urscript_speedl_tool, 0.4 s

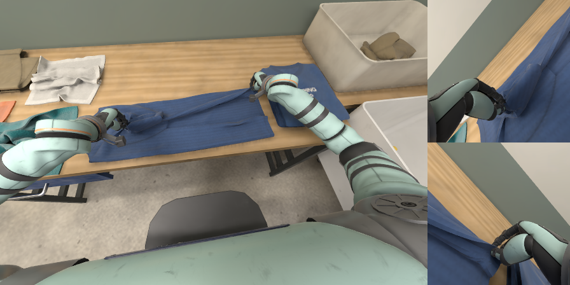R 181 453 468, -5 95 31, -13 -31 94, 0, tips 13 38 102, 18 48 105, 1 45 104. L -289 419 248, -2 99 15, 14 15 -98, 0, tips 13 -42 102, 19 -49 106, 5 -41 102. Base. Head -9 54. Camera 1291, 3 91 42, 100 -3 0

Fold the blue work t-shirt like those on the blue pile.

speedl(in_tool([0.002, 0.011, -0.006, -0.03, -0.01, 0.00]), a=5) # right
rq_move(255) # right
set_thumb([0.000, 0.000, 0.000]) # right
set_index([0.000, 0.000, 0.000]) # right
set_middle([0.000, 0.000, 0.000]) # right
speedl(in_tool([0.000, -0.112, -0.066, 0.14, 0.00, 0.00]), a=5) # left
rq_move(255) # left
set_thumb([0.000, 0.000, 0.000]) # left
set_index([0.000, 0.000, 0.000]) # left
set_middle([0.000, 0.000, 0.000]) # left
set_base([0.000, 0.000, 0.000])
set_head([0.00, 0.00])
